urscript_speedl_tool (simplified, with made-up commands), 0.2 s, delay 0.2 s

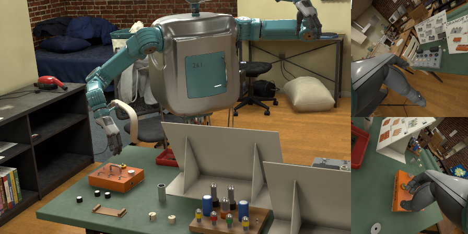R -288 701 1778, -2 100 0, 51 1 -86, 32, tips 15 24 124, 24 70 125, 6 70 125. L 515 316 1961, 0 100 0, -41 0 91, 96, tips 15 12 123, 21 -106 124, 4 -106 125. Base. Camera 807, -2 31 95, 100 6 0

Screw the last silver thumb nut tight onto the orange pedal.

right: speedl(in_tool([0.034, -0.116, 0.068, 0.00, 0.01, -1.02]), a=5)
right: rq_move(170)
right: set_thumb([0.000, 0.000, 0.000])
right: set_index([0.000, 0.000, 0.000])
right: set_middle([0.000, 0.000, 0.000])
left: speedl(in_tool([0.000, 0.000, 0.000, 0.00, 0.00, 0.00]), a=5)
left: rq_move(0)
left: set_thumb([0.000, 0.000, 0.000])
left: set_index([0.000, 0.000, 0.000])
left: set_middle([0.000, 0.000, 0.000])
set_base([0.000, 0.000, 0.00])
